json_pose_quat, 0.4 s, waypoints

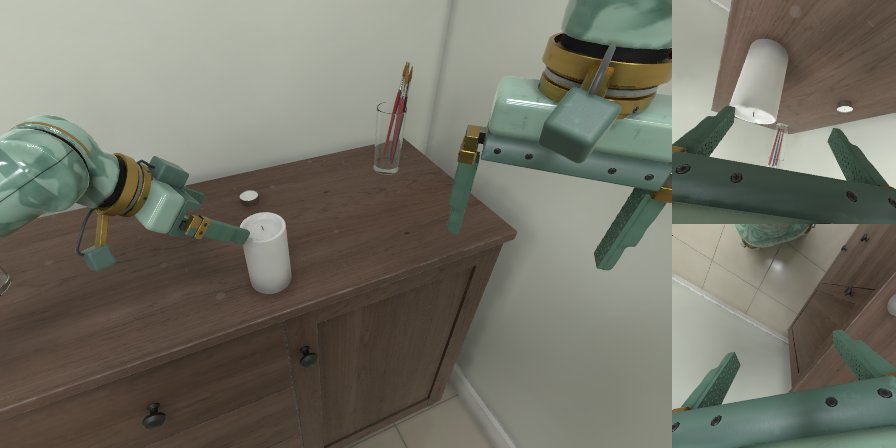R 474 -35 261, 0 0 -100, 0 100 0, 110. L 513 342 139, 64 -29 -71, 40 92 0, 110. Camera 192 31 474, 71 28 -65, 37 -93 0
{"right": {"position": [0.474, -0.035, 0.261], "rotation": [0.000, 0.000, -1.000, 0.001], "gripper": 0.110}, "left": {"position": [0.513, 0.342, 0.139], "rotation": [0.373, 0.190, 0.905, -0.081], "gripper": 0.110}}

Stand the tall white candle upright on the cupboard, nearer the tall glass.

{"right": {"position": [0.474, -0.036, 0.261]}, "left": {"position": [0.535, 0.292, 0.106], "rotation": [0.374, 0.190, 0.904, -0.082]}}
